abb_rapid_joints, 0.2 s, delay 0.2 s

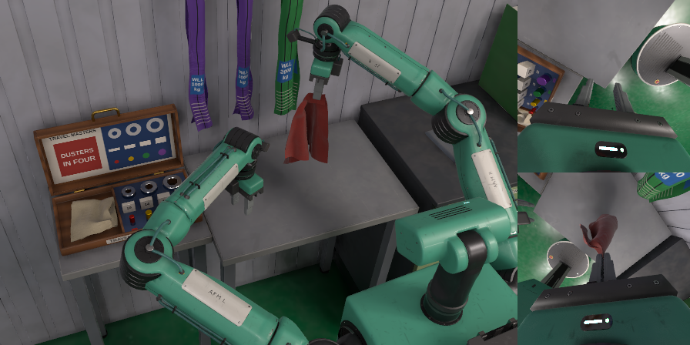R joints 123 6 -98 43 -63 108 -11, 693 -56 352, 4 4 -100, 77 -63 1, 2. L joints 113 41 -100 98 108 -93 -14, 583 202 139, -1 0 -100, -94 -34 1, 39. Torso joints 461. Base. Camera -374 606 1282, 65 -30 -70, -40 -92 3
T_ROB_R: MoveAbsJ [123.4,5.9,-97.5,43.0,-63.5,107.6,-10.7], vmax, fine, tool0;
T_ROB_R: g_MoveTo 2.5;
T_ROB_L: MoveAbsJ [113.4,41.0,-99.8,98.5,108.3,-93.3,-13.6], vmax, fine, tool0;
T_ROB_L: g_MoveTo 39.4;
Set_torso [461.3];
Set_base [0.0,0.0,0.0];

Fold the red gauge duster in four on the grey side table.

T_ROB_R: MoveAbsJ [123.5,5.8,-97.5,42.8,-63.5,107.7,-10.8], vmax, fine, tool0;
T_ROB_R: g_MoveTo 0.0;
